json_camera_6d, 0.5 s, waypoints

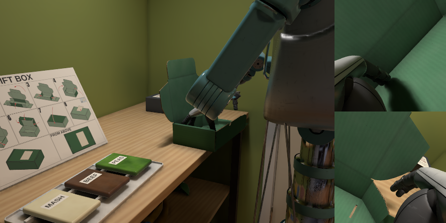R 232 -29 1279, -16 98 14, -76 -21 61, 96, tips 16 -12 123, 21 105 124, 4 106 125. L 118 89 1102, 2 97 22, 80 12 -59, 96, tips 16 12 123, 21 -104 125, 4 -106 126. Base. Camera 1181, 0 -97 -24
{"right": {"position": [0.232, -0.029, 1.279], "rotation": [-0.628, 0.010, -0.778, -0.762, -0.214, 0.612], "gripper": 0.096, "thumb": [0.016, -0.012, 0.123], "index": [0.021, 0.105, 0.124], "middle": [0.004, 0.106, 0.125]}, "left": {"position": [0.118, 0.089, 1.102], "rotation": [0.603, -0.189, 0.775, 0.797, 0.117, -0.592], "gripper": 0.096, "thumb": [0.016, 0.012, 0.123], "index": [0.021, -0.104, 0.125], "middle": [0.004, -0.106, 0.126]}, "base": [0.000, 0.000, 0.000]}

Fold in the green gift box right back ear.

{"right": {"position": [0.238, -0.034, 1.323], "rotation": [-0.678, -0.062, -0.733, -0.703, -0.237, 0.670], "gripper": 0.096, "thumb": [0.015, -0.012, 0.123], "index": [0.021, 0.106, 0.124], "middle": [0.004, 0.106, 0.125]}, "left": {"position": [0.119, 0.112, 1.108], "rotation": [0.602, -0.193, 0.775, 0.798, 0.153, -0.582], "gripper": 0.096, "thumb": [0.015, 0.012, 0.123], "index": [0.021, -0.106, 0.125], "middle": [0.004, -0.107, 0.125]}, "base": [0.000, 0.000, 0.000]}
